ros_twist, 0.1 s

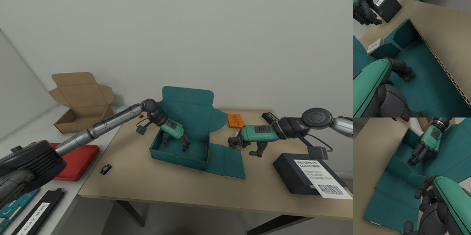R 460 -193 68, 1 10 -100, 27 96 10, 28, tips 16 17 107, 16 77 108, 6 43 74, -10 40 66, -21 39 59. L 499 66 17, 1 -1 -100, 14 99 0, 67, tips 15 -6 124, 24 -89 126, 7 -88 125, -10 -41 64, -21 -40 59. Base. Head 7 29. Camera 169 11 454, 77 11 -63, 12 -99 -2

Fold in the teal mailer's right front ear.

right_twist: {linear: {x: -0.011, y: -0.023, z: -0.123}, angular: {x: 0.05, y: 0.01, z: 0.37}}
right_gripper: {position: 0.029}
right_thumb: {thumb_x: 0.000, thumb_y: 0.000, thumb_z: 0.000}
right_index: {index_x: 0.000, index_y: 0.000, index_z: 0.000}
right_middle: {middle_x: 0.000, middle_y: 0.000, middle_z: 0.000}
right_ring: {ring_x: 0.000, ring_y: 0.000, ring_z: 0.000}
right_little: {little_x: 0.000, little_y: 0.000, little_z: 0.000}
left_twist: {linear: {x: 0.000, y: 0.000, z: 0.000}, angular: {x: 0.00, y: 0.00, z: 0.00}}
left_gripper: {position: 0.068}
left_thumb: {thumb_x: 0.000, thumb_y: 0.000, thumb_z: 0.000}
left_index: {index_x: 0.000, index_y: 0.000, index_z: 0.000}
left_middle: {middle_x: 0.000, middle_y: 0.000, middle_z: 0.000}
left_ring: {ring_x: 0.000, ring_y: 0.000, ring_z: 0.000}
left_little: {little_x: 0.000, little_y: 0.000, little_z: 0.000}
cmd_vel: {linear: {x: 0.000, y: 0.000}, angular: {z: 0.00}}
head: {pan: 0.00, tilt: 0.00}
